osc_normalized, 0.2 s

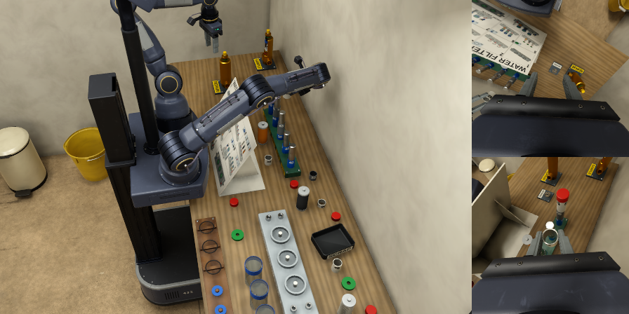R 542 118 262, -34 59 -73, 87 50 0, 31. L 260 299 394, 0 -1 -100, -36 93 -1, 52. Base. Camera 85 -1281 1416, 11 67 -73, 98 -18 -2

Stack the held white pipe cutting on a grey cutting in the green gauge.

[-0.074, 0.114, -0.033, 0.000, 0.000, 0.000, 1.00, 0.001, -0.002, 0.000, 0.000, 0.000, 0.000, 0.06, 0.000, 0.000, 0.000]
